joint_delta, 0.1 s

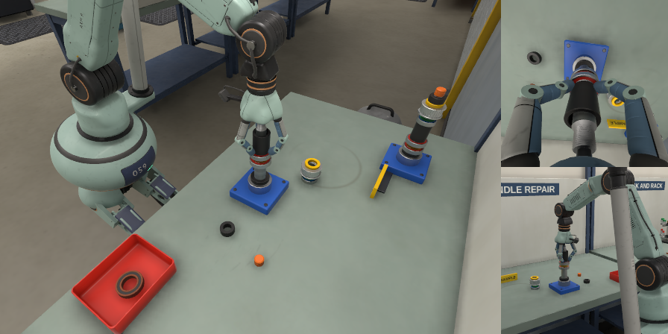R joints -3 14 95 -1 59 -59, 473 23 162, 1 0 -100, 46 89 1, 35, tips 0 -26 145, 20 13 143, -24 13 145. Torso joints 162. Base. Camera 708 -458 597, -35 64 -68, 88 48 0

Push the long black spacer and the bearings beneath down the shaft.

R501518509501480499485t500508498i493495499m511494496 T499
